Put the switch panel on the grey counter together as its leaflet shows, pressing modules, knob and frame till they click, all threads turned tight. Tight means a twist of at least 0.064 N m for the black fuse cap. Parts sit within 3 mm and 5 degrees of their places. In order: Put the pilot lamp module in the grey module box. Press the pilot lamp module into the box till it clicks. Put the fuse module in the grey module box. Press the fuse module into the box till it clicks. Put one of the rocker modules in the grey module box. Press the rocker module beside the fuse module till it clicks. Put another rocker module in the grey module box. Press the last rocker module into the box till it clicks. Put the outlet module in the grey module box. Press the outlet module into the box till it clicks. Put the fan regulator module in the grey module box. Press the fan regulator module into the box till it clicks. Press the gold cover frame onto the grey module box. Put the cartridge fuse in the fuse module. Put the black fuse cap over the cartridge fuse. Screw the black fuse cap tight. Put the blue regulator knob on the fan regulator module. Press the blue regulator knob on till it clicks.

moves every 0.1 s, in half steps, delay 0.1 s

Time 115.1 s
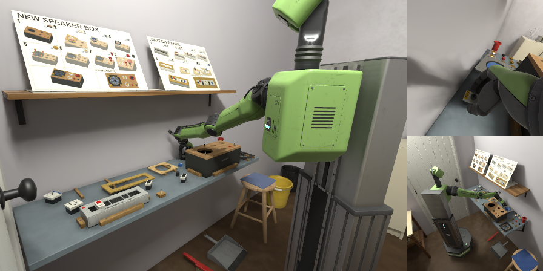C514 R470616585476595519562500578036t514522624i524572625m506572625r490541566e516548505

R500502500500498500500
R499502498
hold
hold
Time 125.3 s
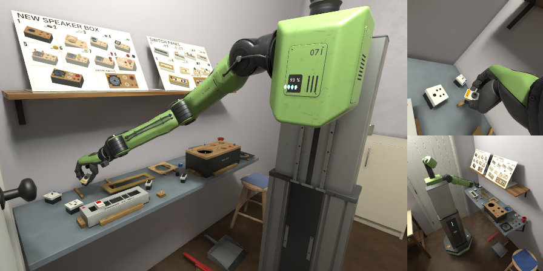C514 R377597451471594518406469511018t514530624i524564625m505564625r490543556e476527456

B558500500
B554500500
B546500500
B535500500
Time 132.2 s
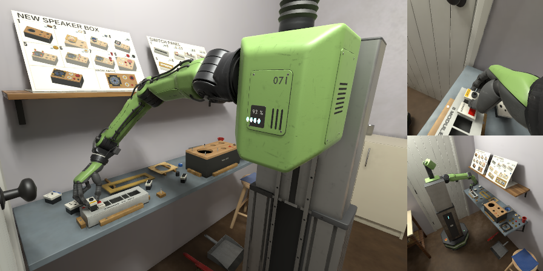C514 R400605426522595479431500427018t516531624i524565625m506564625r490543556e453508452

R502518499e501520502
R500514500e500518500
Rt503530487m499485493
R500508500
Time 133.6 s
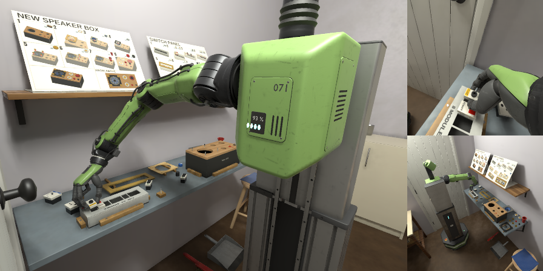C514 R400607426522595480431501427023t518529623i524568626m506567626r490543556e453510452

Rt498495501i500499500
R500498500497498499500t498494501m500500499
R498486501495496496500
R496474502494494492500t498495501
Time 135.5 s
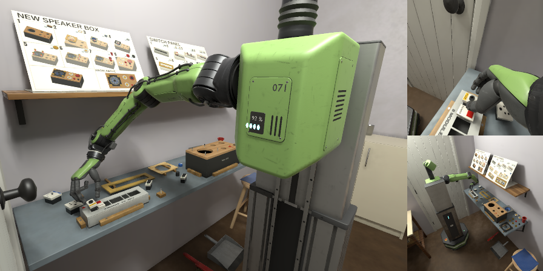C514 R400601427529593477434502424032t525528625i524577626m507573627r490540568e451508450

Rt519558458i501546475m498563476r491593529
Rt494547463i500522484m498539476r493591494
Rt490525479i500506494r499553477
Rt494508494i499498502m499503497r501517487
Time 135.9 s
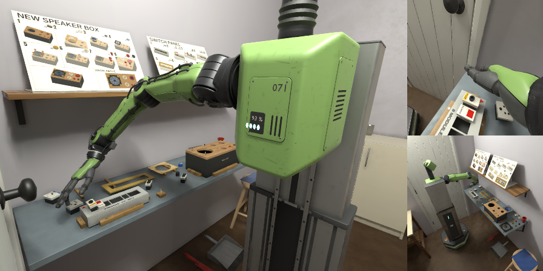C514 R400601427529593477434502424036t568593582i527640602m505647608r481626612e451508450

Rt499493506i493477517m499479515r502495504
Rt493479513i490445527m499432520r503450521
Rt482466512i493423519m501403487r506409500
Rt469458501i498434505m502425457r506414460
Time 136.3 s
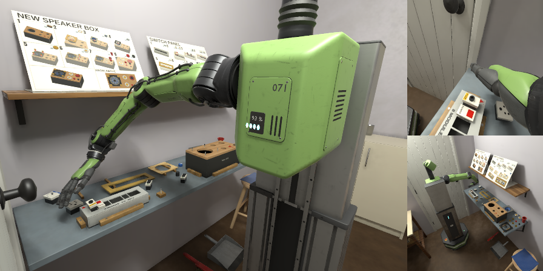C514 R400601427529593477435502424010t558592584i519614620m503620623r484625613e451508450

Rt472465493m502466453r504454452
Rr502489471
Rt492492497
Rt495498497i499500500r500500494
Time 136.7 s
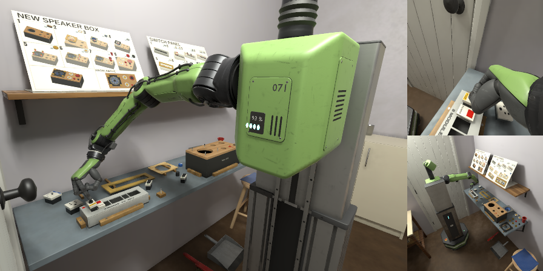C514 R400601427529593477434502424000t525547582i517550625m506544575r490540571e451508450

R502494499t497498499i499500500
R502482499i500498500e500484500
R502470499e500472500
R502468499e500470500
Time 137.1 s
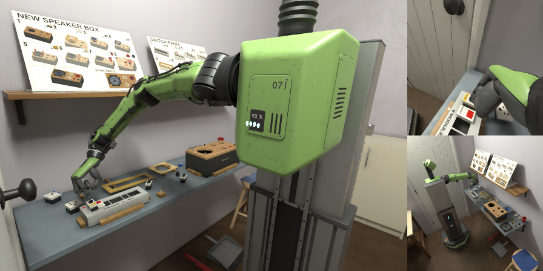C514 R400599427529593477435502424000t521545581i517548625m506544574r490540566e451504450

R502478499e500480500
R500492500t500500499i500499500
hold
Ri500500501
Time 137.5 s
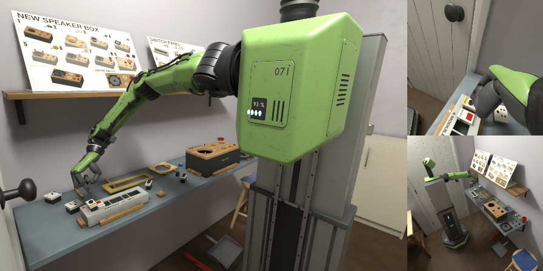C514 R400595427529593477434502424000t521545580i517548624m506544574r490540566e451502450

hold
hold
Rt500500502i500503501
Rt499500513i499516504m500500510
Rt497485535i501536504m499509530
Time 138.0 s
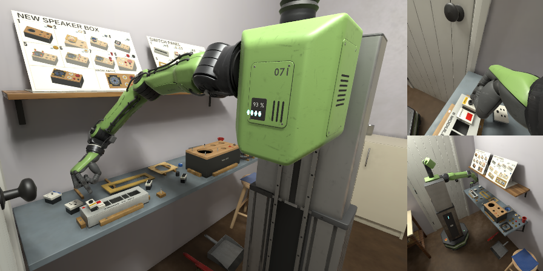C514 R400595427529593477434502424000t521544580i517548624m506544574r490540566e451502450

Rt495458541i503543501m499536546
Rt495448527i505536498m501558537
Rt497463508i506527495m501545517
Rt499481498i504517496m501528502
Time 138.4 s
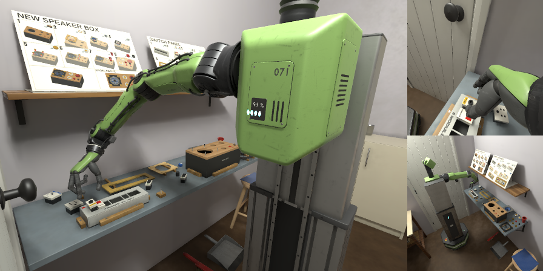C514 R400595427529593477434502424077t516499626i521594628m506589626r490540566e451502450

hold
Rt500496499
B500500497
B500500486
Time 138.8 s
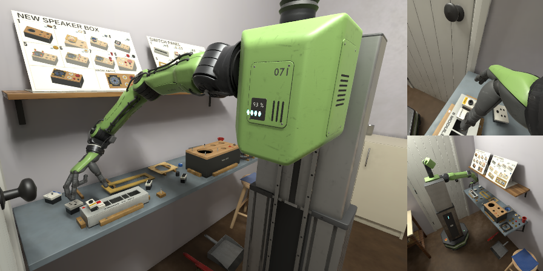C514 R400595427529593477434502424096t515488623i524605624m506606625r490540566e451502450

B500500470
R502500504 B500500453
B500500442
R502500503 B500500435
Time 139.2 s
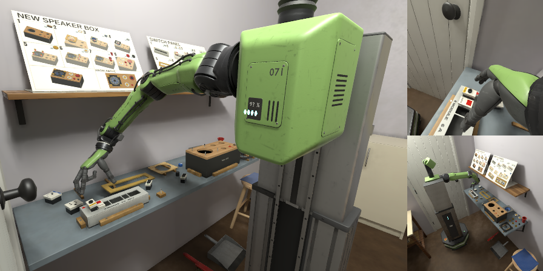C514 R406595442527593474427502432096t515488623i524606624m506606625r490540566e462502462

B500500433
B500500437
B500500446
B500500459
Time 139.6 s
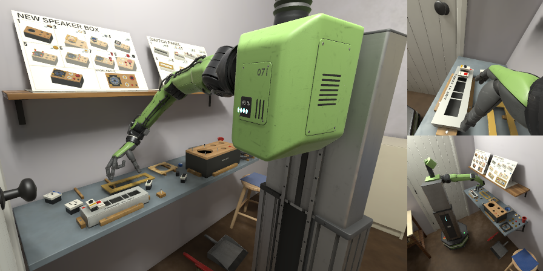C514 R423595469521593469415502447096t515488623i524606624m506606625r490540566e481502477

B500500476
R498500496
R497498495500498500500
hold
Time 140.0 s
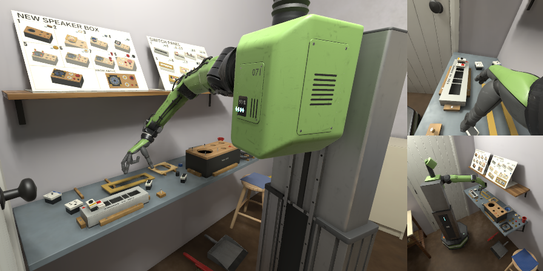C514 R429595476519593468412501452096t515488623i524606624m506606625r490540566e485502480

hold
hold
R483502498503504506500t500502501i500497501m500497500
R464506495508508512500t500510501i500489501m500489500
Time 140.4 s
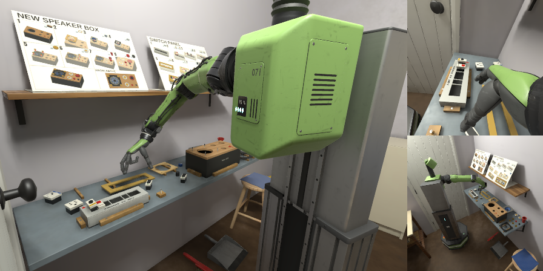C514 R428595476519593468412501452096t515488623i524606624m506606625r490540566e485502480

R449508494512512519500t500512501i500488501m500488500
R437508495514516523500t500513501i500490500m500488500
R433504496515520525500i500490499m500488500
R435502498514522523500i500491499m500494500
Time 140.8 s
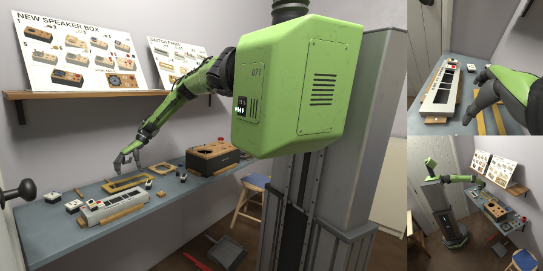C514 R418596475504597475409494459077t515500626i524592626m506593625r490540566e486503480

R438502498514524523500t500502498i500496500m500495500
R443500497512526522500t500501499i500499500m500499500
R448498498512528519500t500509500i500493500m500492499r500500498
R450498498512528519500t500502500i500498500m500498500r500500499
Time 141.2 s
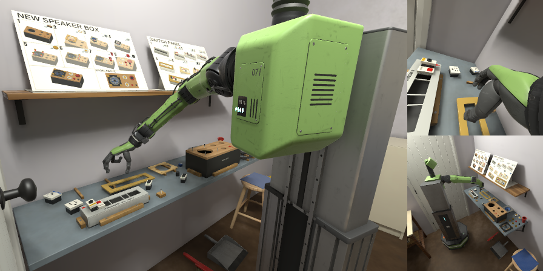C514 R402597475483598487405480477064t515506624i524584625m506585625r490540566e488509480

R456498495511530518500t500509500i500496500m500496500
R463498493508532515500t500501500i500502500m500502501r500500501
R467500492508532512500i500502500
R473502489506532511500m500502500
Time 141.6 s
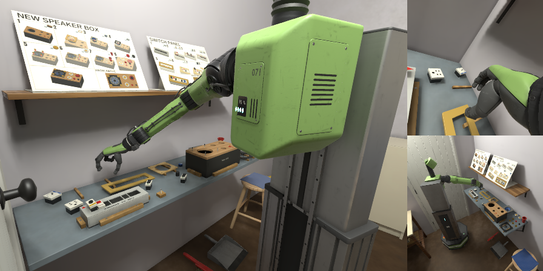C514 R393596475470595500405470497054t515512625i524581625m506582626r490540566e490517478

R478502483503534508500
R485504478500536506500
R490508472500534503500
R495510463499534499500
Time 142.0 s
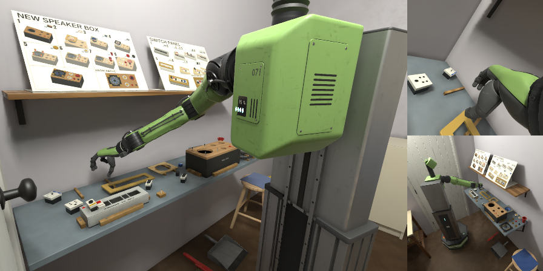C514 R389597471467594510409465521057t515511625i524583625m506583625r490540566e492528474

R502512453496534496500
R507512444493534493500
R514514434491532489500
R519514423488530486500
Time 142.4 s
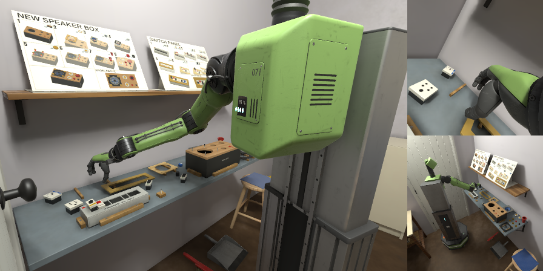C514 R390600461473595514416470545057t515511625i524583625m506583625r490540566e492542465

R522512412486526485500
R525510407485522484500
R528506404485520481500
R528504407485516481500
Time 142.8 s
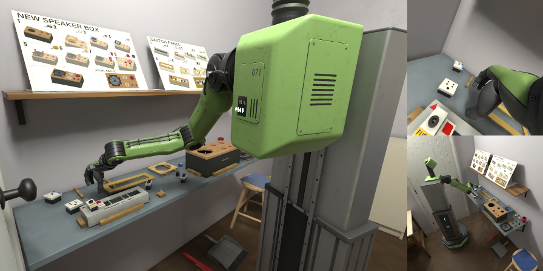C514 R395602441487599507423485563057t515511625i524583625m506583625r490540566e489555451

R524500419486512485500
R518498441489508488500
R508498467
R502502489
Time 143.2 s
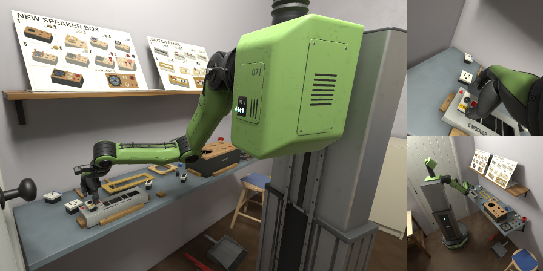C514 R401602426497600499428499569057t515511625i524583625m506583625r490540566e487560442

hold
hold
hold
hold
R500496500
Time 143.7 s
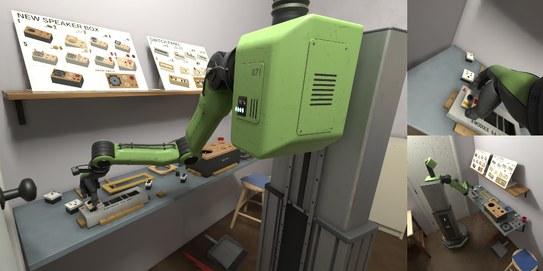C514 R401602425498600499428499569057t515511625i524583625m506583625r490540566e487560441

R500482500e500482500
R500464500e500466500
R501452499e499456501
R501450499e499456501
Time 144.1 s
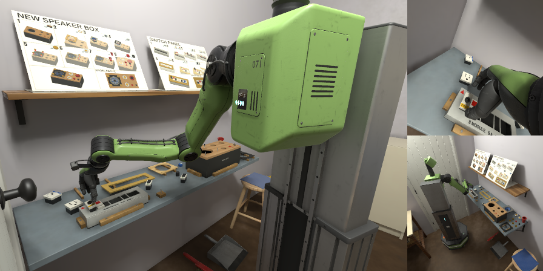C514 R400597425497600499428499569057t515511625i524583625m506583625r490540566e487556441

R500450500e499456501
R499456501e500456500
R500466500e501458499
R500482500e503472497
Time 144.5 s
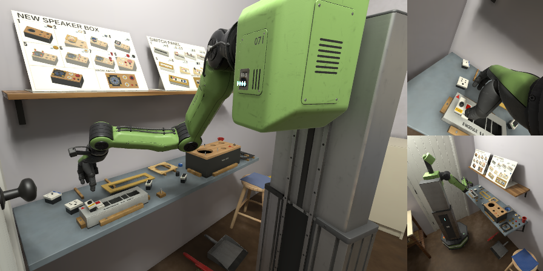C514 R400587425497600499428499569057t515511625i524583625m506583625r490540566e487547442

Re503490500
hold
hold
R501498499
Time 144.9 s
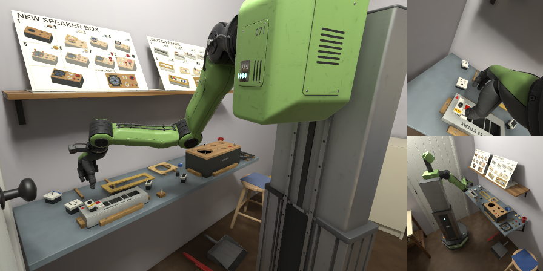C514 R400586425498600499428499569057t515511625i524583625m506583625r490540566e487543441

hold
R500482497501500499500
R495462493503502497500
R494464495503502497500
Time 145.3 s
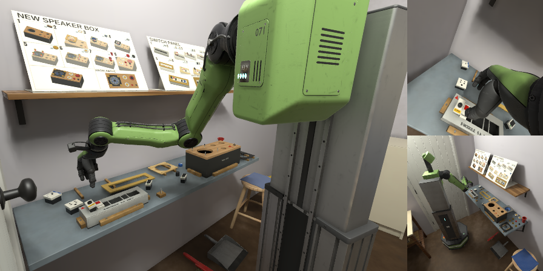C514 R400581425498600500428499570057t515511625i524583625m506583625r490540566e485543441

R497484497
hold
hold
hold
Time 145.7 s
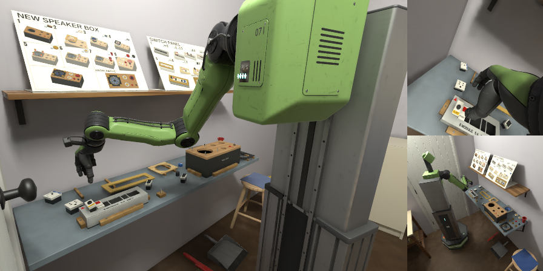C514 R400579424499600500429499570057t515511625i524583625m506583625r490540566e484543440

R500510500e501510501
R500526500e501524501
R500540500e503538500
R501550499e503544500
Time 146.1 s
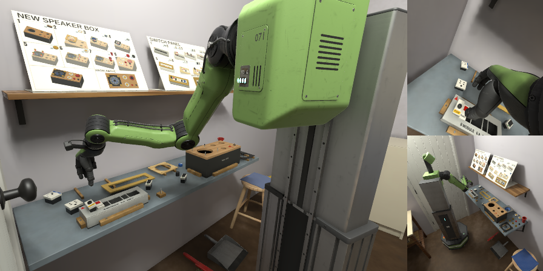C514 R400583425499600500428499570057t515511625i524583625m506583625r490540566e485545441

R501552499e503546500
R500548500e501544499
R499544499e500544500
R500542497e500544500
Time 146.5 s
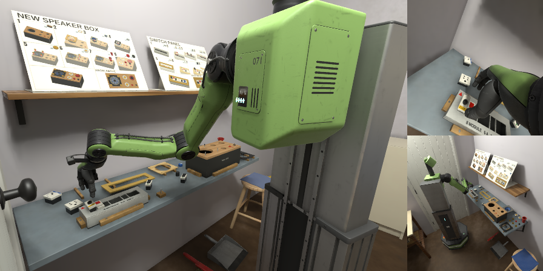C514 R400596425499600500428500570057t515511625i524583625m506583625r490540566e485557440

R500542497e500544500
R500544500e500544500
R500540500e499542501
R500528500e499538501
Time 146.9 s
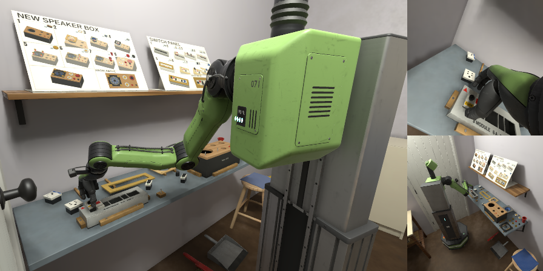C514 R400605424499600500428499570057t515511625i524583625m506583625r490540566e485567440

R500512500e499520501
R500502500
hold
hold
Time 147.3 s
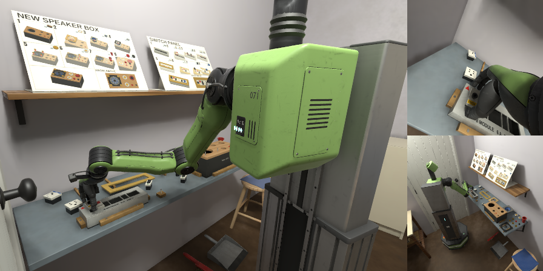C514 R400606424499600500429499570057t515511625i524583625m506583625r490540566e484569441

hold
R500502500
R500502500
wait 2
Rt500508500i500492500m500492500
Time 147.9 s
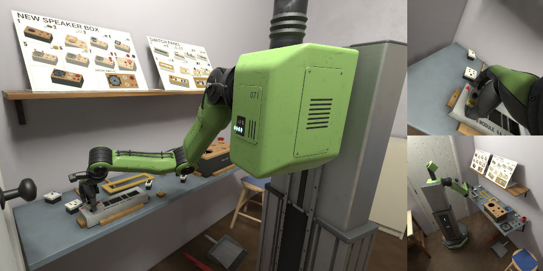C514 R400607424499600500428499570057t515511625i524583625m506583625r490540566e484569440

Rt500512500i500488500m500488500
Rt500501500i500499500m500499500
Rt500512498i499495499m500496499r500500499
Rt502529492i499487497m500487496r500500497
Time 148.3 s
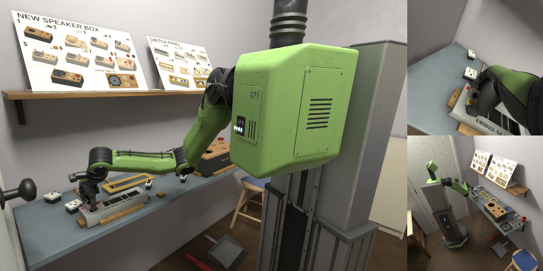C514 R400607424499600500429499570043t515518625i523576625m506576625r490540566e484569440

Rt504543483i498478494m499479492
Rt505543482i498477494m499478492r500500497
Ri498476494m499477492r500500497
R500500500t504540484i498477494m500478492
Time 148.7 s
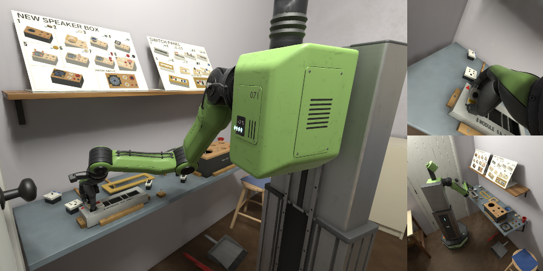C514 R400607424499600500428499570038t515522624i524575625m506575625r490540562e484569440

Rt503536487i498479495m500480494r500500497
Rt503531490i498483496m499484495
Rt502526492i499486497m499486496r500501497
Rt502522494i499488498m499488497
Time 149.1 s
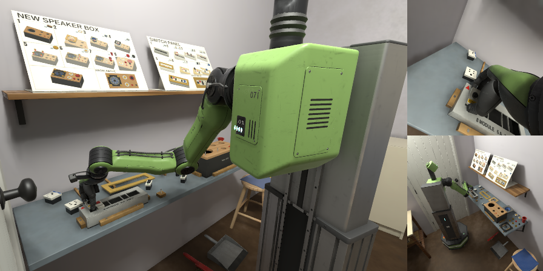C514 R400607424499600500429499570039t515521624i524575625m506575625r490540558e484569440

R500496500t501519495i499489498m500490497r500501498
R500484500r500501499e501484501
R500472500t502522495i499488498m500488497r500501499e501472501
R500472500t502527493i499485497m499486496r500501499e501470501
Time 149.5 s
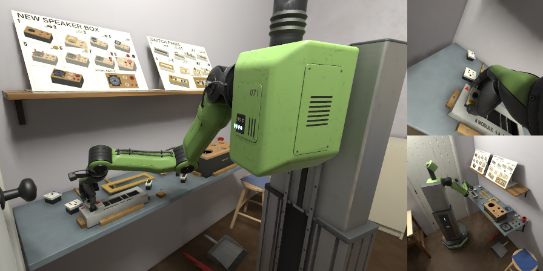C514 R400604425499600500428499570040t515520624i524575625m507575625r490542557e484568441

R501486501t503531491i498484497m499484496r500501499
R500496500m499485496
Rt503530491
Rt502529492i499485497m500486496
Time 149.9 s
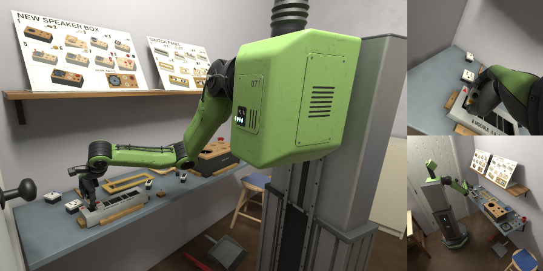C514 R400602425499600500429499570039t515520624i523574625m506574625r490543556e485564441

hold
Rt502528492i499486497m500487496
R500492500t502526493i499487497m499488496e501492501
R500476500t502525493i499488497e501476501
